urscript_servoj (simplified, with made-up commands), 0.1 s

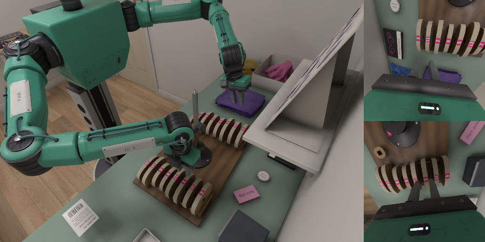R joints 78 32 -85 82 80 -87 -41, 671 -173 166, 0 1 -100, 100 1 0, 25. L joints 94 36 -104 89 80 -73 -41, 696 206 213, 24 5 -97, -97 12 -23, 23. Torso joints 708. Base. Camera 931 -480 776, -46 57 -69, 82 57 -7
right: servoj([1.3590, 0.5588, -1.4764, 1.4333, 1.3995, -1.5162, -0.7079])
right: rq_move(197)
left: servoj([1.6475, 0.6320, -1.8139, 1.5598, 1.4028, -1.2703, -0.7099])
left: rq_move(202)
set_torso([0.708])
set_base([0.000, 0.000, 0.0000])

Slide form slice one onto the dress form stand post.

right: servoj([1.3619, 0.5593, -1.4750, 1.4353, 1.4018, -1.5196, -0.7068])
left: servoj([1.6046, 0.5628, -1.8044, 1.4609, 1.5718, -1.3469, -0.6931])
set_torso([0.705])
